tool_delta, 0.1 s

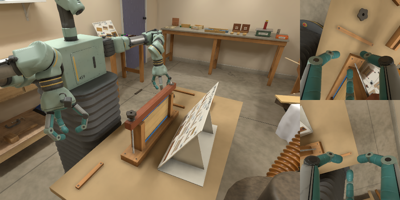R -252 383 448, 19 95 -24, -95 12 -27, 40, tips 0 -28 132, 24 13 133, -24 14 133. L 77 512 1040, 18 98 -5, 88 -14 45, 59, tips 0 37 147, 32 -19 147, -32 -19 147. Base. Camera 651, 0 50 87, 100 0 0

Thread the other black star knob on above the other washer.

R500500500500500500501t500500500i500500500m499500500 L529546520489496477500t500501500i500500500m500500500 B500500500
